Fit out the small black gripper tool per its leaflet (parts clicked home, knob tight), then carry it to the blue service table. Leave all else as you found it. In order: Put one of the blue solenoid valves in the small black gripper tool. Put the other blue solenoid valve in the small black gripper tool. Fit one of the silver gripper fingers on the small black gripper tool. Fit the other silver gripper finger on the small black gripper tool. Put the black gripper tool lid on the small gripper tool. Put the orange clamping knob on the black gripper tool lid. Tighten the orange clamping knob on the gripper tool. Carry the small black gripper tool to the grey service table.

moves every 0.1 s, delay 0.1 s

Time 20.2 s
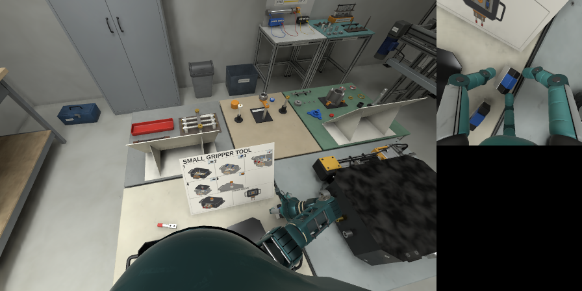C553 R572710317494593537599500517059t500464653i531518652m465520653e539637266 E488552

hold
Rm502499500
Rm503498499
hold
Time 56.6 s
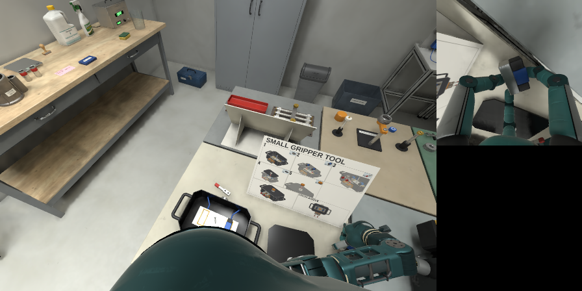C553 R618698279499600500465500406037t500484647i534519653m479512649e548635250 E488552

R491496506499518499500t501507497i452477468m536493479
R490497506499518499500t501507497i451477468m537493479
R490498505499518500500t501506497i451477467m537494479
R491499504499518500500t501506497i451477467m537494479
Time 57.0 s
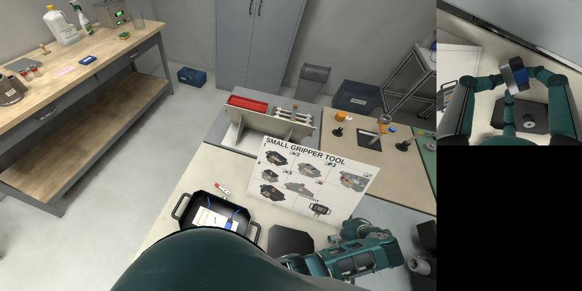C553 R615697281500600500444500417037t500484648i534519653m479512649e541640251 E488552

R493500502500516500500t502506497i451477467m537495479
R495501501500513500500t502505498i451477467m537495480
R498502500500509500500t502505498i451478467m537495480
R499503500500505500500t502505498i451478467m537495480
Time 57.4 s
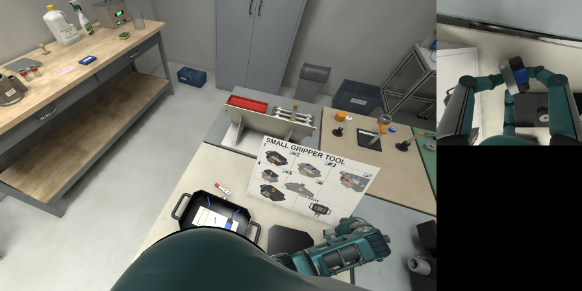C553 R613697282499600500428499431037t500483648i534519653m479512649e537642252 E488552

R499503500500503500500t502505498i451478466m536495480
Rt502505498i451478466m536495480
Rt502505498i451478466m536495480
Rt502505498i450479466m536494480
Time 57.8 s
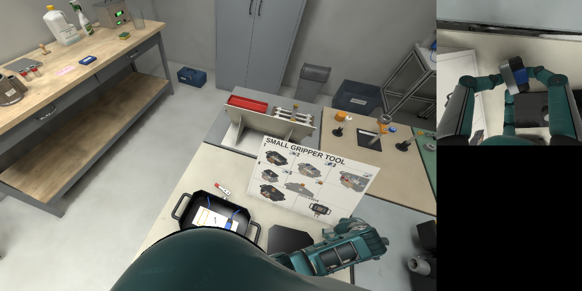C553 R612698282499600500425499434037t500483648i533519653m479512649e536642252 E488552

Rt502505498i450479466m536494480
R500504500500500499500t502504498i450479466m536494480
R500514499501500499500t502504498i450479466m536494480
R500519499t502504498i450479466m536494480
R500516499t502504499i450479467m536494481
